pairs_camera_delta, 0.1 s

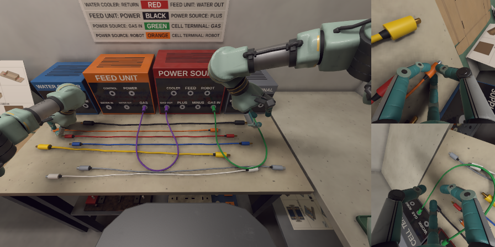R 254 -22 529, 65 54 54, -76 46 46, 33, tips 0 -25 147, 21 12 147, -21 13 146. L -575 25 698, -65 54 54, -76 -46 -46, 14, tips 0 14 146, 14 -6 146, -14 -6 145. Base. Head 0 45. Camera 528, 0 -71 -71

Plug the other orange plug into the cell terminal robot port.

R: position x=+0 y=+0 z=+0 grip=-1 index index_x=+0 index_y=+0 index_z=+0 middle middle_x=+1 middle_y=-1 middle_z=+0 | L: position x=+1 y=-4 z=-4 rotation rx=-0.1 ry=-1.0 rz=+1.0 grip=-14 thumb thumb_x=+0 thumb_y=-8 thumb_z=-4 index index_x=-12 index_y=+4 index_z=-5 middle middle_x=+12 middle_y=+4 middle_z=-5 | base forward=+0 left=+0 turn_left=+0.0
